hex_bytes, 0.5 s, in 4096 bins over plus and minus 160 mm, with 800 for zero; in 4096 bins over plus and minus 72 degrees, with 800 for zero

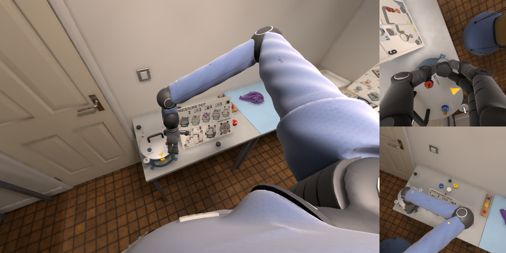R -90 737 445, -1 100 0, -8 0 -100, 23, tips 0 -23 176, 15 22 177, -15 22 178. Base. Head -19 50. Camera 903, 0 77 63, 100 0 0

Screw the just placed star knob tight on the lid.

80B8088028057FFD8EF2E800800800800800800800800800800800800800800
